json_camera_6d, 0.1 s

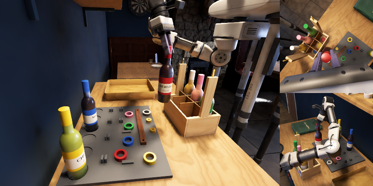R 114 -164 551, 29 94 20, -53 33 -78, 25. Base. Camera 427, 2 -92 -40
{"arm": {"position": [0.114, -0.164, 0.551], "rotation": [0.793, -0.124, -0.596, -0.534, 0.330, -0.778], "gripper": 0.025}, "base": [0.000, 0.000, 0.000]}

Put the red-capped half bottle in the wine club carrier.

{"arm": {"position": [0.151, -0.172, 0.537], "rotation": [0.861, -0.174, -0.478, -0.395, 0.362, -0.844], "gripper": 0.000}, "base": [0.000, 0.000, 0.000]}
